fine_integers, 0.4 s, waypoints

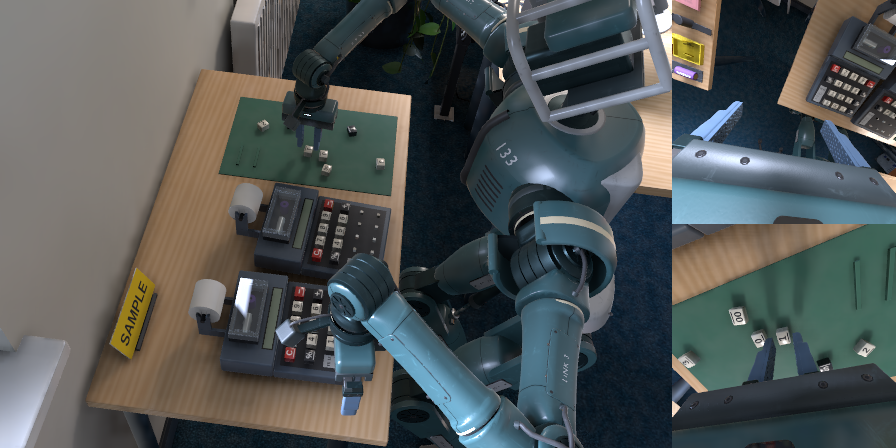R 462 -245 831, 0 -1 -100, 99 -10 0, 25. L 328 401 1066, 0 0 -100, 15 -99 0, 110. Base. Camera 353 848 1963, 2 -61 -79, -99 -11 7
46178,-24482,83061,23303,20999,-125,2549,32774,40113,106614,31292,2353,-47,11000,0,0,0

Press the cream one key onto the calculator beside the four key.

46154,-24372,80942,23368,20962,-16,949,32785,40116,106611,31291,2351,-48,11000,-9,-8,0
